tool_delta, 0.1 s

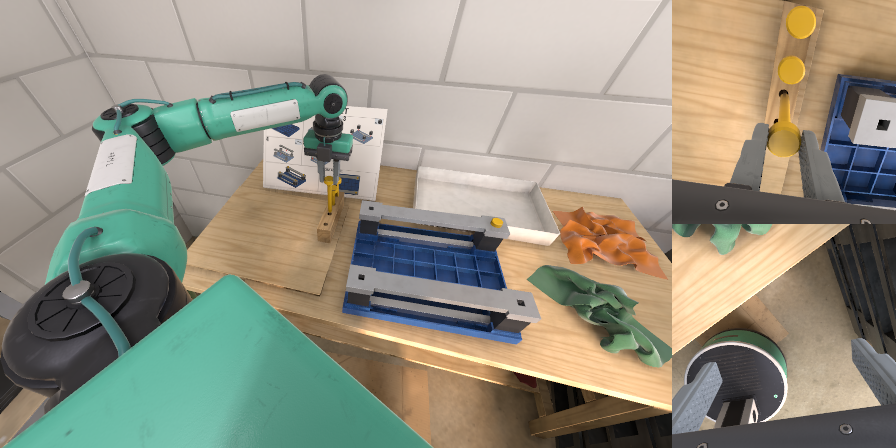R 604 374 75, 0 100 0, 78 0 -63, 110. L -18 421 582, 0 100 0, 97 0 -24, 26. Base. Head 39 46. Camera 1419, 0 72 70, 100 0 0

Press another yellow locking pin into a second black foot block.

R500500500 L492517468500500500474 B500500500
